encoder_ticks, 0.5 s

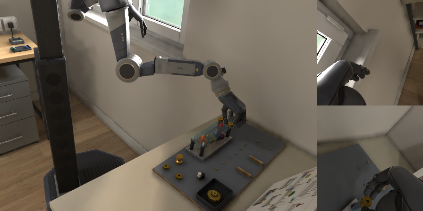R joints 47 22 -17 72 -6 -57 20, 488 -505 91, 0 0 -100, 68 -74 0, 19, tips 14 29 124, 23 63 125, 7 64 125, -9 40 60, -21 40 54. L joints -92 -39 77 137 34 -93 19, 315 178 253, -16 6 -98, -92 34 17, 96, tips 15 12 123, 21 -106 124, 4 -106 125, -13 -107 122, -28 -104 102. Torso joints 733. Base. Camera -163 -1142 671, 39 76 -53, 91 -41 8
2582,2293,1849,2862,1981,1404,2281,19,14,29,124,23,63,125,7,64,125,-9,40,60,-21,40,54,1006,1608,2927,3605,2434,990,2270,96,15,12,123,21,-106,124,4,-106,125,-13,-107,122,-28,-104,102,733,0,0,2048

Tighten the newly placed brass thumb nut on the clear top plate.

2570,2299,1855,2853,1964,1393,2314,0,16,43,120,22,59,123,6,58,122,-10,40,61,-20,40,55,1006,1608,2927,3604,2434,990,2270,96,15,12,123,21,-106,124,4,-106,125,-13,-107,122,-28,-104,102,733,0,0,2048
